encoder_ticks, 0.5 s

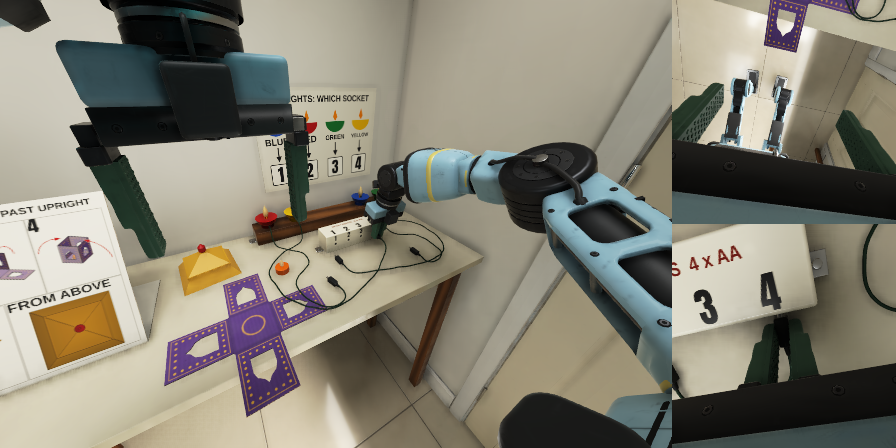R joints -35 142 43 54 123 -61 5, 697 -450 817, 23 -1 -97, -1 -100 0, 12. L joints 160 2 -81 75 123 -107 80, 429 -48 1104, 0 0 -100, 0 -100 0, 110. Torso joints 278. Base. Camera 231 -43 1204, 76 -42 -50, -48 -88 0
1653,3658,2536,2659,3444,1355,2104,12,3869,2069,1121,2898,3442,834,2962,110,278,0,0,2048

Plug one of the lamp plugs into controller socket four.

1606,3698,2560,2557,3469,1331,2060,0,3866,2067,1120,2892,3441,833,2958,110,278,0,0,2048
